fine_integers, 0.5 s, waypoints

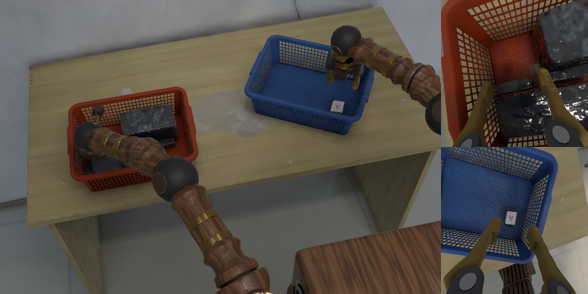R 669 -144 147, 27 -19 -94, -55 -84 1, 51. L 663 531 55, 51 1 -86, 1 -100 0, 84. Camera -302 338 1239, 60 -8 -80, -19 -98 -4
66887,-14385,14684,28756,-8542,4812,5068,66318,53092,5497,-30218,-168,-8369,8367

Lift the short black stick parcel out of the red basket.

66922,-14373,14694,28754,-8543,4817,5068,66713,52830,2979,-30198,-110,-8361,8367
